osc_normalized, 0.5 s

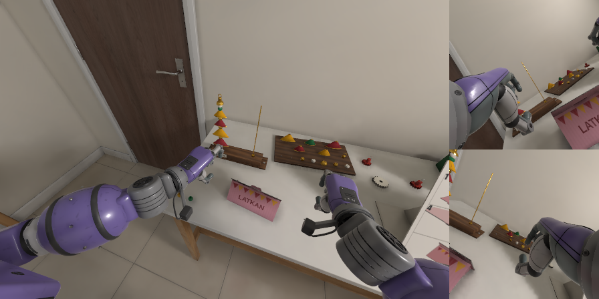R 467 -179 152, 47 1 -88, 87 -14 47, 14, tips 18 26 106, 17 67 108, 7 43 74, -10 41 66. L 485 122 162, 57 -30 -76, -72 26 -64, 33, tips 15 -13 109, 16 -80 110, 7 -43 74, -10 -40 66. Base. Camera 155 19 565, 70 17 -69, 23 -97 0

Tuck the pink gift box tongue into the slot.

done
